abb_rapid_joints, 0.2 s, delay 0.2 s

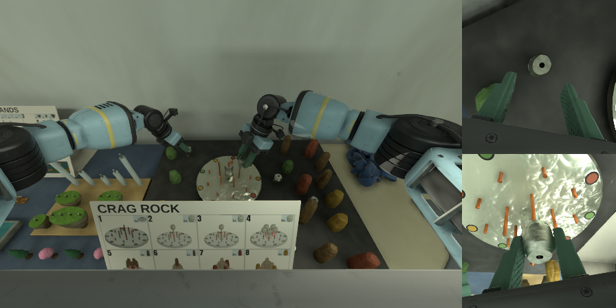R joints 99 20 -95 71 -68 73 107, 521 -43 127, -19 37 -91, -88 -48 -1, 33. L joints 99 32 -105 65 97 -49 -7, 652 215 74, 32 -26 -91, -63 -78 0, 52. Torso joints 491. Base. Head 0 46. Camera 128 0 566, 70 0 -72, 0 -100 0
T_ROB_R: MoveAbsJ [99.4,20.4,-94.8,71.3,-68.4,73.4,107.3], vmax, fine, tool0;
T_ROB_R: g_MoveTo 33.3;
T_ROB_L: MoveAbsJ [99.5,31.9,-105.0,65.0,96.9,-48.7,-7.3], vmax, fine, tool0;
T_ROB_L: g_MoveTo 52.3;
Set_torso [491.4];
Set_base [0.0,0.0,0.0];
Set_head [0.0,45.9];

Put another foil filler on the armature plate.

T_ROB_R: MoveAbsJ [99.0,19.9,-94.9,70.5,-68.4,73.3,106.9], vmax, fine, tool0;
T_ROB_R: g_MoveTo 29.6;
T_ROB_L: MoveAbsJ [99.4,31.9,-105.0,65.0,96.9,-48.7,-7.3], vmax, fine, tool0;
Set_base [0.1,0.0,0.0];
